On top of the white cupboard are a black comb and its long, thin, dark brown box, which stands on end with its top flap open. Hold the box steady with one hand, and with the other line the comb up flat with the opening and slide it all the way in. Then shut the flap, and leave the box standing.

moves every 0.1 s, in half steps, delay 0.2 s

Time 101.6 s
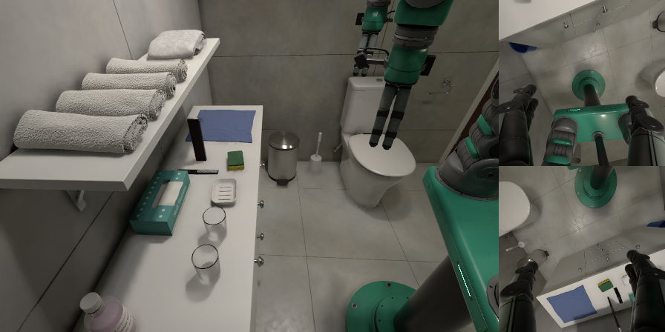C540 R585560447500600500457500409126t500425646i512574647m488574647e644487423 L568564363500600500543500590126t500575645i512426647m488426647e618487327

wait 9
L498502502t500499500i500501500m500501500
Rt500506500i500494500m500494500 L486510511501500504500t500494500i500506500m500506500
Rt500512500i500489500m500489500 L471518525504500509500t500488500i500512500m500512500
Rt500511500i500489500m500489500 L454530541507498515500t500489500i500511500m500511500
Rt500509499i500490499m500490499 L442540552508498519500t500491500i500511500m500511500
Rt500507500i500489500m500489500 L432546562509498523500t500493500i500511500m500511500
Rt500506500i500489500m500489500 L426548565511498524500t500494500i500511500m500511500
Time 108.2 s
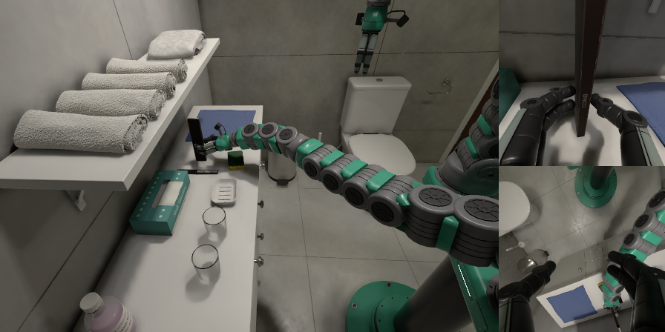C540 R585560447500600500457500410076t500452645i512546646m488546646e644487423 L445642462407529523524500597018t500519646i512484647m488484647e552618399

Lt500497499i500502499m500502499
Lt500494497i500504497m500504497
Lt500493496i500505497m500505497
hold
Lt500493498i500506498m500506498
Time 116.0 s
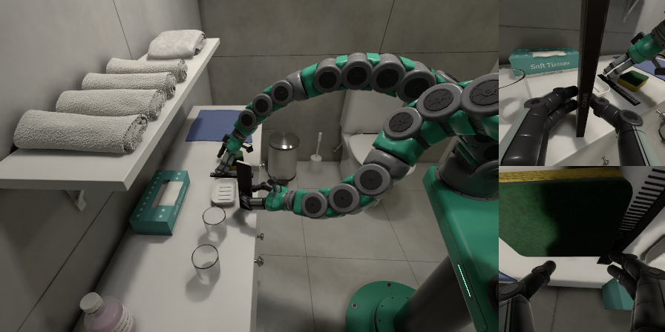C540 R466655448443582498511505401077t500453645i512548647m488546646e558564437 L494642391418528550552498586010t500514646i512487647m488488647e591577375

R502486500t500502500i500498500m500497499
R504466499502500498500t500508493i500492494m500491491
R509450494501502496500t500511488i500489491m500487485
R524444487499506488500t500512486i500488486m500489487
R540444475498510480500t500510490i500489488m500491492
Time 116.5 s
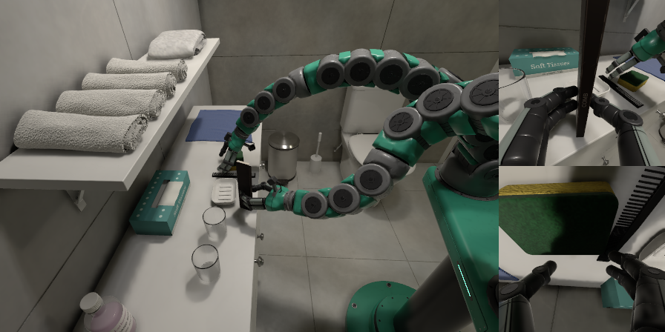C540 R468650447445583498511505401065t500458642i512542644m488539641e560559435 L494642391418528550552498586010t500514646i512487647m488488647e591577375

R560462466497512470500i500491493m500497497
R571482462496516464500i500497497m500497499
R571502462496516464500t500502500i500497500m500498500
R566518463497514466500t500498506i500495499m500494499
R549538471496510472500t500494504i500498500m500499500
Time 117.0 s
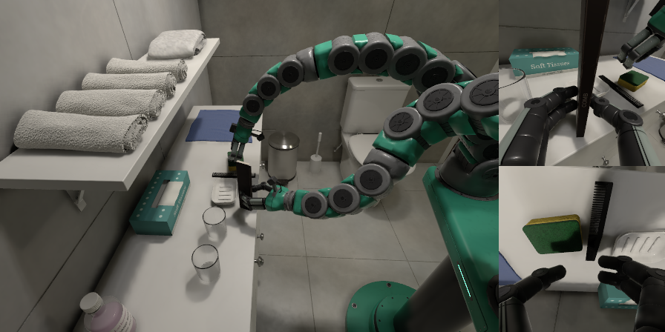C540 R483641440465594502501502400041t500471629i512529631m488528631e563547426 L494642391418528550552498586010t500514646i512487647m488488647e591577375

R533552481498508480500t500502499
R522554487499504486500
R514542491498502492500
R507524496499502496500
hold
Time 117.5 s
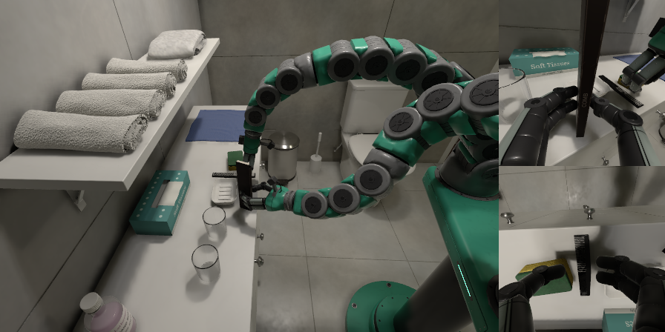C540 R493651434483599503494502400038t500471631i512526631m488526630e560552423 L494642391418528550552498586010t500514646i512487647m488488647e591577375

hold
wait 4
R500500502
hold
hold
hold
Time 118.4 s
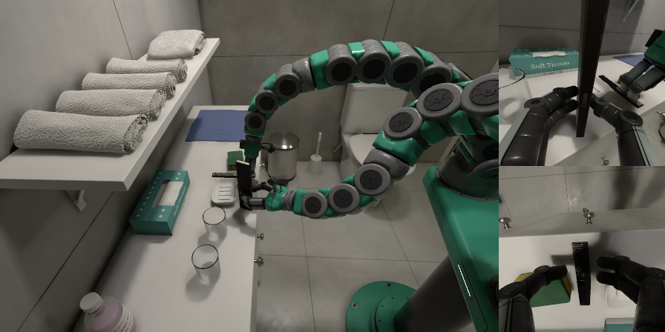C540 R494654434485599502493501400037t500472630i512526631m488527630e559553423 L494642391418528550552498586010t500514646i512487647m488488647e591577375

R500508500499500494500
R502516500497498488500
R504522499496498482500
R504524499498498480500
R502526500499500486500
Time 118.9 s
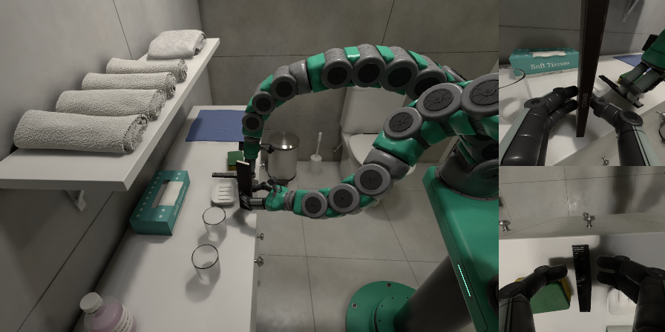C540 R495657434493600501494500400037t500472630i512526631m488527630e556558425 L494642391418528550552498586010t500514646i512487647m488488647e591577375

R500524500498500492500
R500514500
R500512500
Rt500502499i500497500m500497500
Rt500505499i500495500m500495500
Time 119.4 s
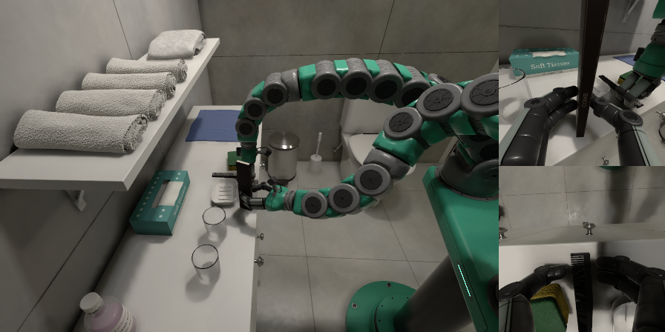C540 R495662434500600500494500400037t500472630i512526631m488527630e552564426 L494642391418528550552498586010t500514646i512487647m488488647e591577375

Rt500504500
Rt500503500i500495500m500495500
Rt500502500i500495500m500495500
Rt500503500i500495500m500495500
Rt500503500i500495500m500495500
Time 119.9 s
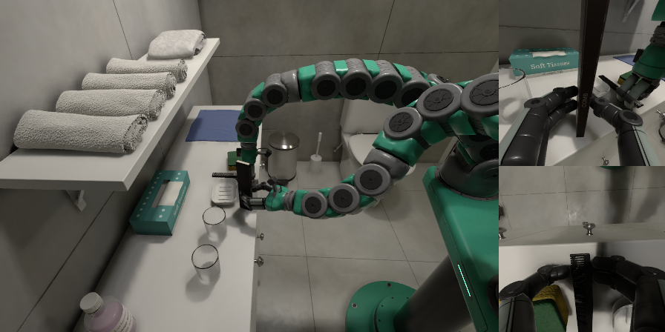C540 R495662434500600500494500400026t500477629i512520630m488520630e552565426 L494642391418528550552498586010t500514646i512487647m488488647e591577375

Rt500500499i500499500m500499500
Rt500502499i500498499m500499499
Rt500502498m500498498
Rt500504499i500497499m500497499
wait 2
R500498500
R502494500
R504484499501500504500t500504499i500496499m500497499
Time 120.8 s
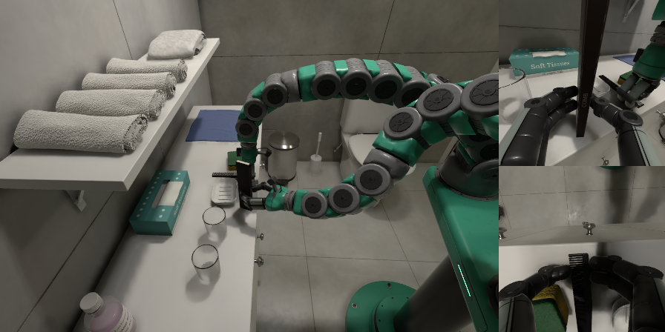C540 R495662434500600500494500400023t500478629i512518631m488518630e552564425 L494642391418528550552498586010t500514646i512487647m488488647e591577375

R503472497500502508500
R505458495496508511500
R507450492490514512500
R506446489481524508500
R503440485472532502500
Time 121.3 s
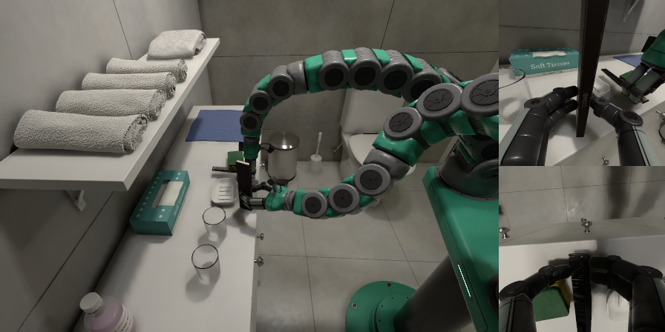C540 R497653433492600497489496401022t500478630i512517631m488518631e558555426 L494642391418528550552498586010t500514646i512487647m488488647e591577375

R502438481465536498500
R500438480460538495500
R502438479457538491500
R501438477455536490500t500505497i500496498m500497499
R501436477452534488500
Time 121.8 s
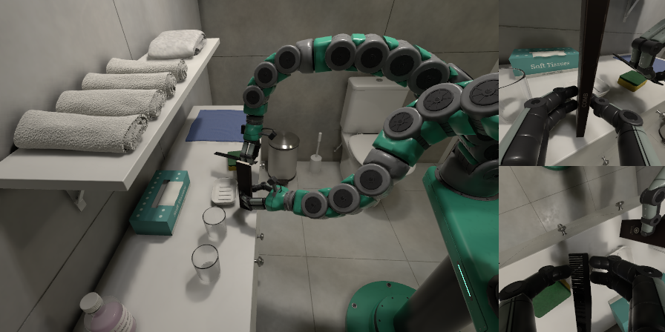C540 R497636427489594468457467416022t500478630i512517631m488517631e563548437 L494642391418528550552498586010t500514646i512487647m488488647e591577375

R500436480452534488500
R501436477452532486500e517518539
R501434477452530486500
R499434478452528486500
R501432475451528484500
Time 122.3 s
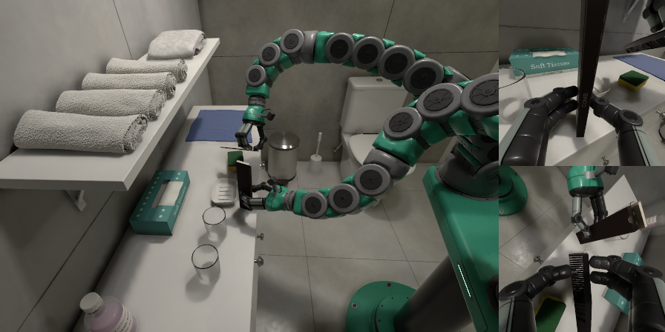C540 R497620420485577438432446450022t500478630i512518631m488518631e566549446 L494642391418528550552498586010t500514646i512487647m488488647e591577375

R499432476451526482500
R498432474451524482500
R499434476449524481500
R499432476449522481500
R497434478451520480500
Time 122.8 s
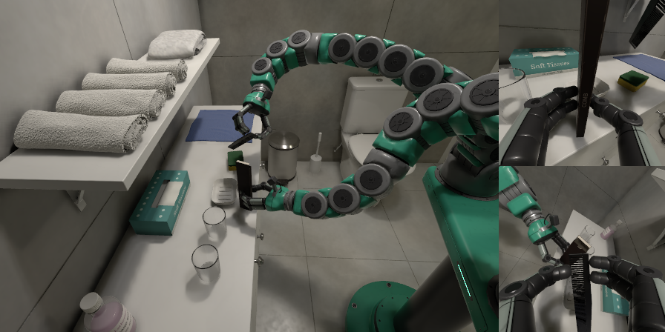C540 R497598412475543413414449500022t500478630i512518631m488518631e573553456 L494642391418528550552498586010t500514646i512487647m488488647e591577375

R496434474450518478500
R497434476448518479500
R497434476448516479500
R497440476452514478500
R495448477456512479500
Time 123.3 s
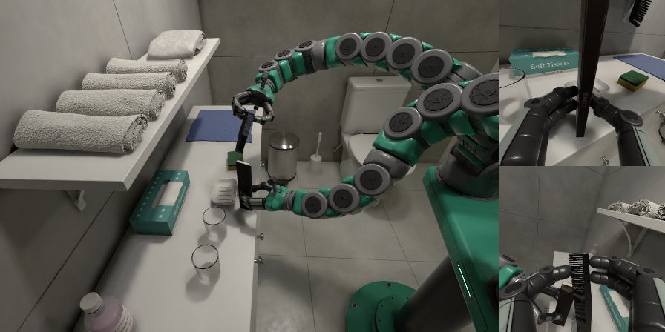C540 R496579405464506407409476534022t500478630i512518631m488518631e580554458 L494642391418528550552498586010t500514646i512487647m488488647e591577375

R492462475466508483500
R493474479475504489500
R494490483486502493500
R493500487493502497500
hold
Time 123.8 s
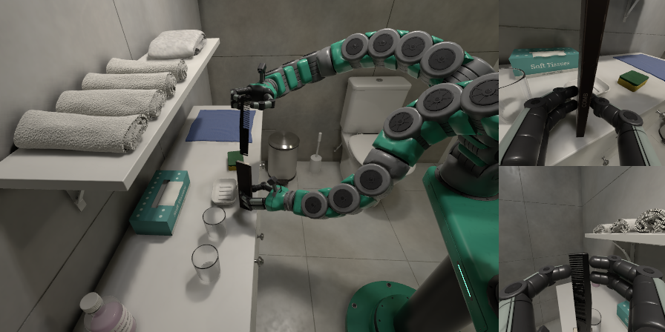C540 R494569400457486411410501543022t500478630i512518631m488518631e583555456 L494642391418528550552498586010t500514646i512487647m488488647e591577375

hold
hold
hold
R502506500502502500500
R502512498502504498500
R502518498502506498500
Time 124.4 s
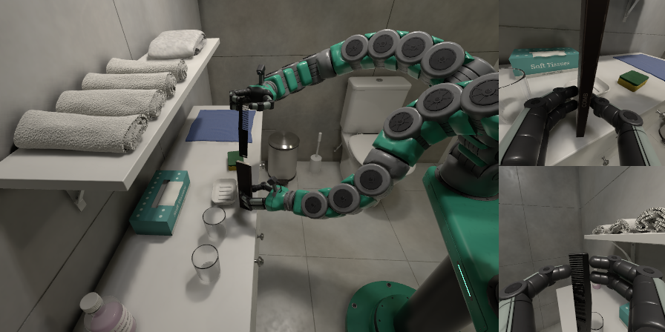C540 R494570399456486411410501544022t500478630i512518631m488518631e583556456 L494642391418528550552498586010t500514646i512487647m488488647e591577375

R502524498502504500500
R501526496502502500500
R499528494
R496530491505500497500
R493536487507500496500
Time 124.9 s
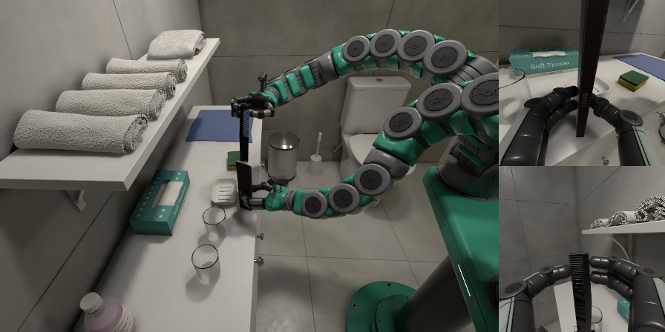C540 R494575398453487413412501547022t500478630i512518631m488518631e584557456 L494642391418528550552498586010t500514646i512487647m488488647e591577375

R491546486509500496500
R493556487511500494500
R494566489509500494500
R494572491507500496500
R497576495506500499500
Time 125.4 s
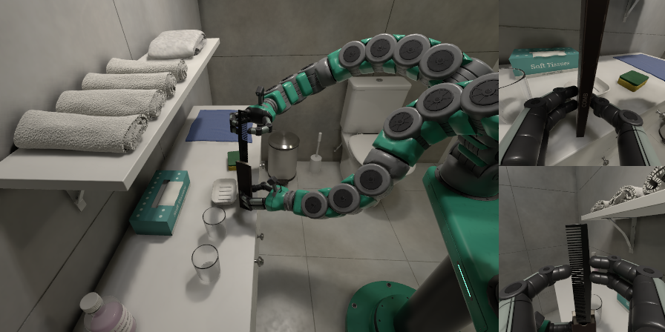C540 R492587395453496412412501547022t500478630i512518631m488518631e581560455 L494642391418528550552498586010t500514646i512487647m488488647e591577375

R499574496503500497500
R499564496
R499548496502500500500t500504498i500497498
R500526498t500501500i500499500m500499500
Rt500499500i500501500m500501500
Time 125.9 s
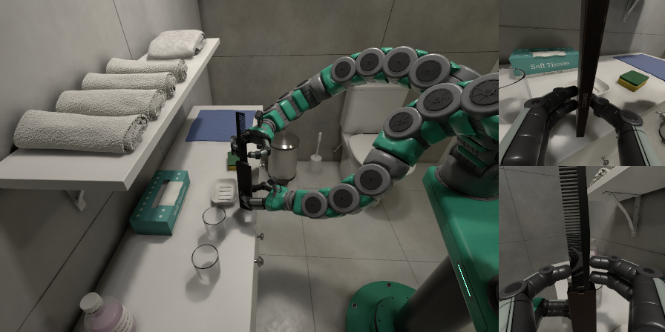C540 R492606393453499412412501547022t500478630i512517631m488518631e577570453 L494642391418528550552498586010t500514646i512487647m488488647e591577375

Rt500498500i500502500m500502500
Rt500497500i500503500m500503500
Rt500494500i500508500m500508500
Rt500496500
hold
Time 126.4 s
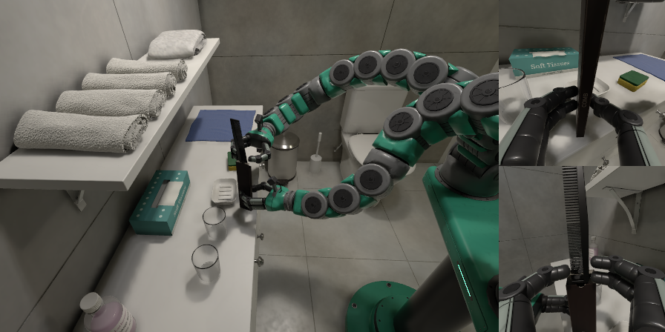C540 R492608393453500412412501547027t500476630i512520631m488520631e576572453 L494642391418528550552498586010t500514646i512487647m488488647e591577375

hold
hold
Rt500501500
hold
hold
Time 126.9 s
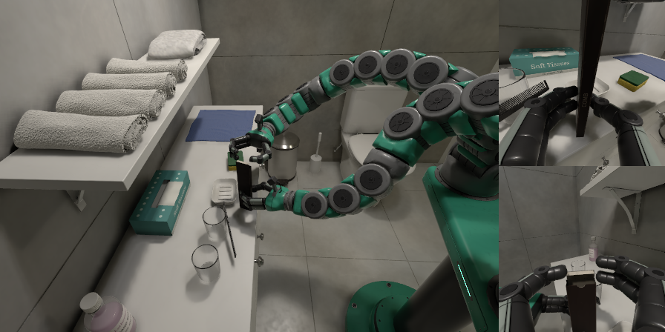C540 R492608393453500412412501547037t500472630i512526631m488526631e576572453 L494642391418528550552498586010t500514646i512487647m488488647e591577375

hold
hold
hold
R503492505i500499500m500499500
R507484513
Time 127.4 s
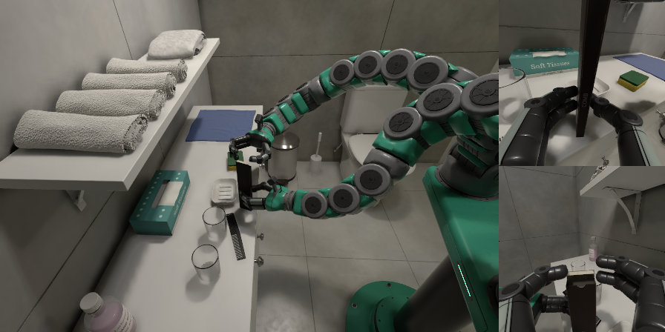C540 R492608393453500412412501547036t500473630i512526631m488526631e576572453 L494642391418528550552498586010t500514646i512487647m488488647e591577375

R511478520
R514476526 L500500500
R517478529502500500500 L500494498
R519482529504498499500 L498486492500502500500
R516494515512494499500 L497478478
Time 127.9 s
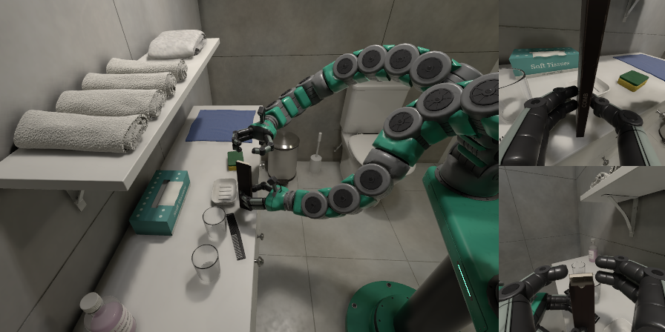C540 R495602399453500412412500547035t500473630i512525631m488525631e581567458 L494642391418528550552498586010t500514646i512487647m488488647e591576375

R510506498522490499500 L495474460500502500500
R505518474533484501500 L494474436500506500500
R504528454543480501500 L491476414500508502500e455472436
R502538442549480499500 L489484396500508502500e446482424
R502542434553478499500 L488492392500508500500
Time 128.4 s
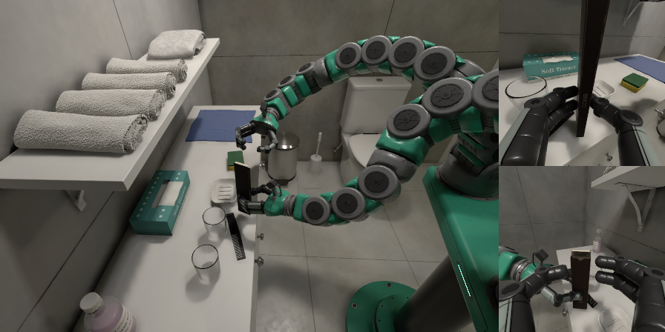C540 R498605397461518410408491538035t500473630i512525631m488525631e580561457 L493636380420529553554498584010t500514646i512487647m488488647e588572368

R503544428553478499500 L487498386500510500500e438494405
R500546426553480499500 L488500382500510500500
R499548429553482499500 L490500388502508502500e442500396
R498550427551482501500 L488500392500508502500e449502397
R495554429549484501500 L489500394500508500500e454502395
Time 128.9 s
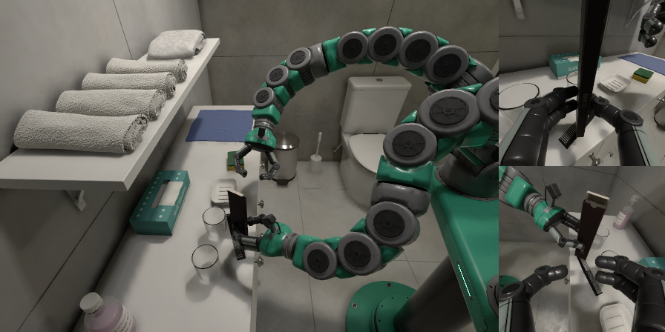C540 R499619377480564426403479508035t500473630i512525631m488525631e568545429 L490634347424528559561498579010t500514646i512487647m488488647e570568339

R493558432549486499500 L490500398500510500500e453490381
R490564435549488501500 L491500402500508502500e452476365
R482574436554490502500 L491498402502508502500e460478365
R475580442554492502500 L491498414500508500500e472484381
R470578449550494503500 L492498434500506500500e483490412
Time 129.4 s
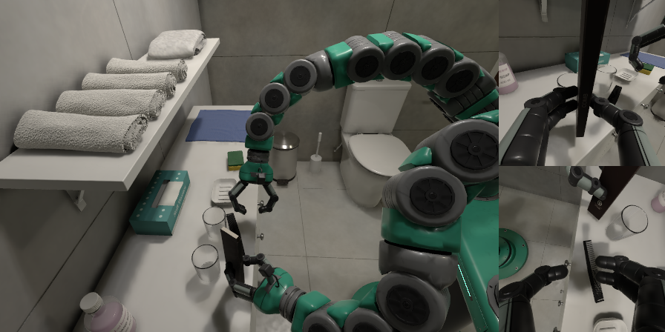C540 R496637359487591461403480485035t500473630i512525631m488525631e562546395 L488635319429528564567498574010t500514646i512487647m488488647e558565306

R471568461542498505500 L496500456e492498446
R476556475532500505500 L498500482500502500500
R483534487521500504500
hold
hold
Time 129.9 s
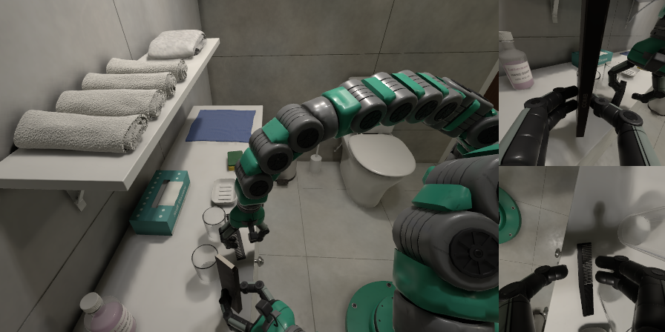C540 R490654351485599495404484475035t500473630i512525631m488525631e557563374 L487634309431528567569499572010t500514646i512487647m488488647e556564293

hold
R500500500
R498504498502500498500
R495510497502500491500
R493520497503500487500
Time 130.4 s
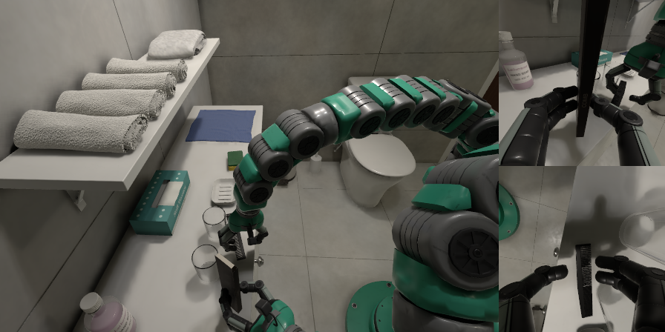C540 R490654351485599496404485475035t500473630i512525631m488525631e556564374 L487634309431528567569498572010t500514646i512487647m488488647e556564293

R492526500504500483500
R494526501505500485500e464564494
R498528500504500489500e477544487
R500522500e489526488
R500514500
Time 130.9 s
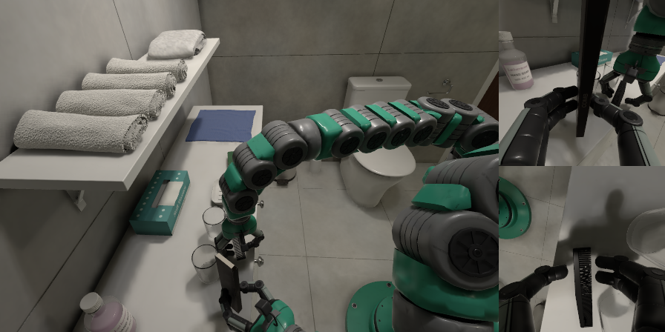C540 R488659350497600499403497474035t500473630i512525631m488525631e549576374 L487634309431528567569499572010t500514646i512487647m488488647e556564294

R498506500
hold
Rt500502500i500497500m500497500
Rt500505500i500495500m500495500
Ri500495500m500495500
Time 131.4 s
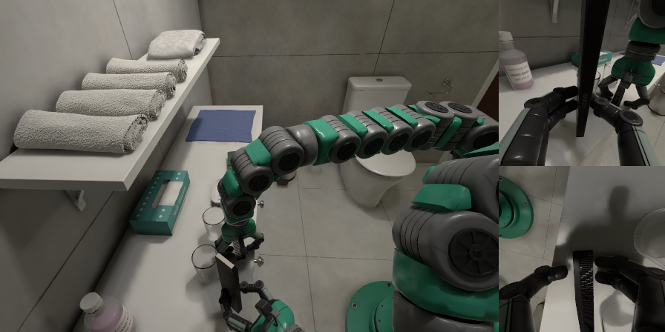C540 R488662350498600500403498474034t500473629i512524631m488525631e547579373 L487634309431528567569498572010t500514646i512487647m488488647e556564293

Ri500495500m500495500
R500502500t500502500i500495500m500495500
Rt500500501i500495500m500495500
Rt500499500i500499500m500499500
Rt500502499i500499499m500498499
hold
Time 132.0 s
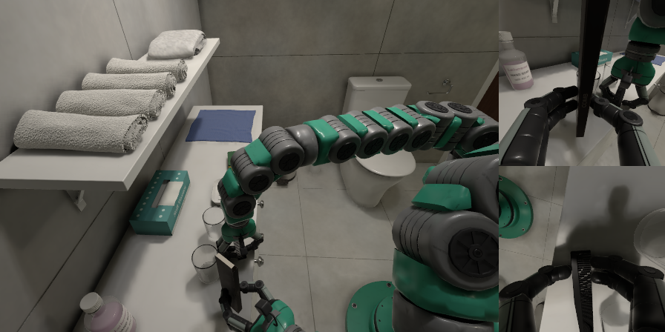C540 R488662350498600500403498474024t500477629i512518631m488518631e547579373 L487634309431528567569498572010t500514646i512487647m488488647e556564293

Rt500504499i500497499m500497499
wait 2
R500498500
R500494500
R502484500499500504500
R505470503496500509500t500504499i500496499m500496499 L501500504
R510460510490500512500 L501500516500498500500
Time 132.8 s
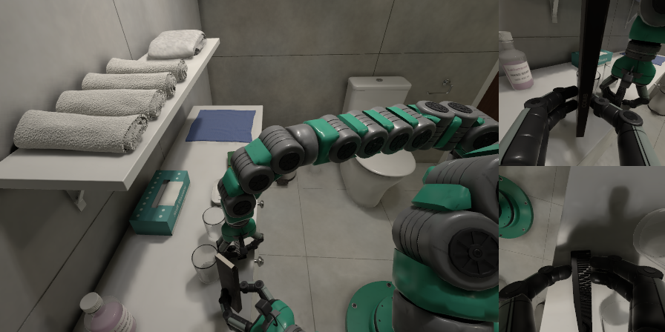C540 R488660350497600499403496474023t500478629i512518631m488518631e548577373 L487634309431528567569498572010t500514646i512487647m488488647e556564293

R512450516485502514500 L503500532
R514440526478506513500 L505500550500496500500
R516426535472506510500 L508500566500494500500
R516416546465508508500 L509500580500494500500
R518410555458508505500 L509500596500494500500e519488584
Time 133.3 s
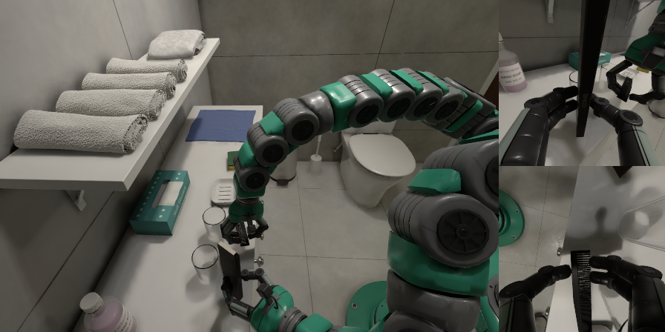C540 R491646356485597483404482479022t500478630i512517631m488517631e559553382 L488634320429527565567498574010t500514646i512487647m488488647e558562303

R516406564451508503500 L510498608500492500500e523486593
R516402572447510501500 L513500614498492500500e527484592
R511404577447510501500 L511502614498492500500e528484588
R509406580447508501500 L511498616500492500500e529484586
R507410580445508502500 L513500614500492498500e531486583
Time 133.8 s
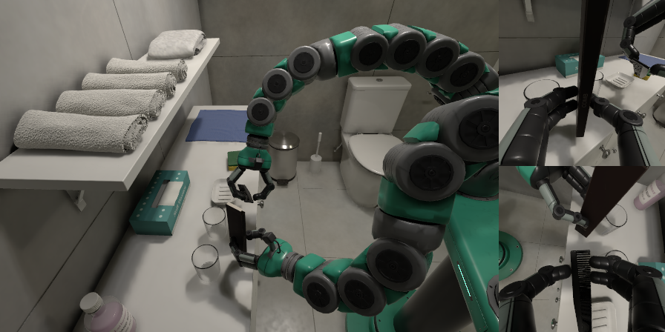C540 R495619372479580444404473499022t500478630i512517631m488517631e568538414 L490634348425527560562499578010t500514646i512487647m488488647e563559326

R509412580445508502500 L512500612500492498500e531490583
R509414580445510502500 L512504610500490500500e531496583
R508418574445510502500 L512506608500492500500e528502582
R507424568445508502500t500505498 L509514598500494498500e525510576
R507434560445508502500e520548571 L507522578500494500500
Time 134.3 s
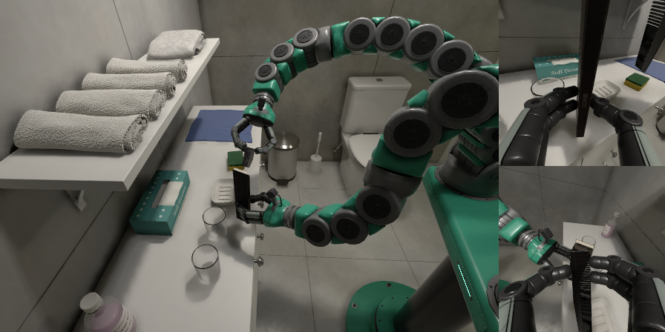C540 R497594392470542414405477521022t500478630i512517631m488517631e577543446 L493635379420527554556499583010t500514646i512487647m488488647e571557349

R509440549443510502500e522550561 L508528556
R507446541441510503500e521556547 L505526530500498500500
R508450535443508502500 L501520514500498500500
R506458527449508503500 L501514506
R501470516460506503500 L500508502
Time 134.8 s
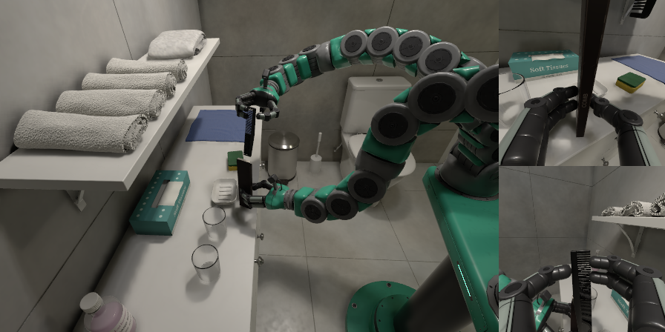C540 R499576405461494408408491539022t500478630i512517631m488517631e584556461 L494641392418527551553499585010t500514646i512487647m488488647e573563361

R497486503472504502500 L500504500
R492498492484502501500
R492504490492502500500
R494506489
hold
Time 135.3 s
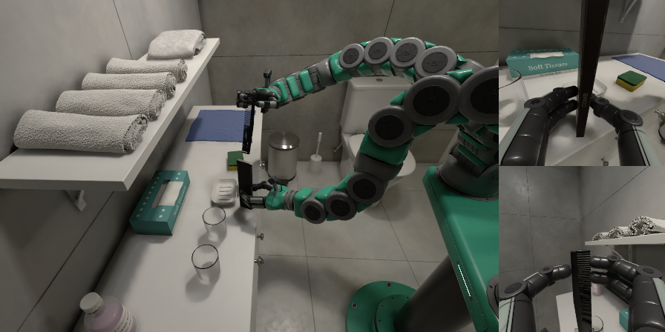C540 R498571406458473413410500544022t500478630i512517631m488517631e585563461 L494642393418527551553499585010t500514646i512487647m488488647e573564361

R500502498
hold
hold
R500506498
R499512496
R499518494502502500500
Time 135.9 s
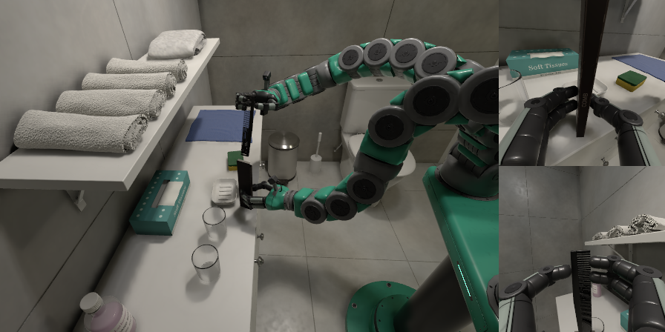C540 R498572405458472414410500544022t500478630i512517631m488517631e584564460 L494642393418527551553499585010t500514646i512487647m488488647e573564361

R497522495
R497524495
R497524495
R497520495
R497514495
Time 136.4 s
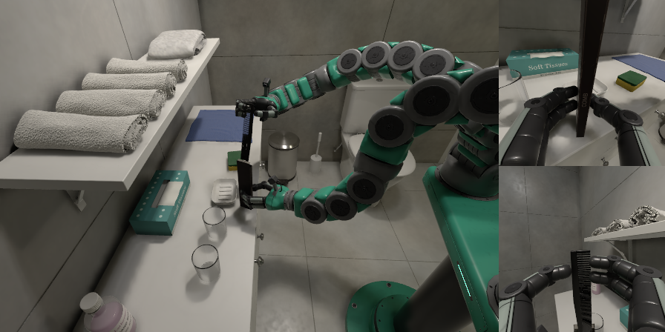C540 R497578404457473414411500545022t500478630i512517631m488517631e583567460 L494642393418527551553499585010t500514646i512487647m488488647e573564361

R500508498
R500504500 Lt500492497
hold
hold
R496502493506500499500
